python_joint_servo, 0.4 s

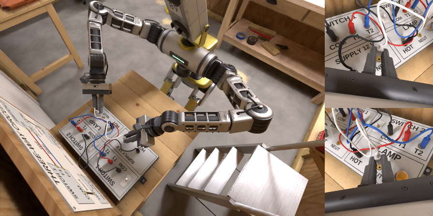R joints 122 43 -118 104 -87 30 23, 558 -87 95, 59 53 -61, 67 -74 0, 11. L joints 121 46 -116 103 -84 32 18, 559 101 95, 58 -53 -62, -67 -74 0, 11. Torso joints 237. Base. Camera 650 340 737, -40 -31 -86, -66 75 4
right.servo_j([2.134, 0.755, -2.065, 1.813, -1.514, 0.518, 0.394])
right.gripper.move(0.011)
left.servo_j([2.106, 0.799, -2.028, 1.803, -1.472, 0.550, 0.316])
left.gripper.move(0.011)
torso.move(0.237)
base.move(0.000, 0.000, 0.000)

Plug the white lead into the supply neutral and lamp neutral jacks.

right.servo_j([2.122, 0.749, -2.090, 1.845, -1.600, 0.488, 0.478])
right.gripper.move(0.000)
left.servo_j([2.096, 0.792, -2.055, 1.840, -1.558, 0.516, 0.402])
left.gripper.move(0.000)
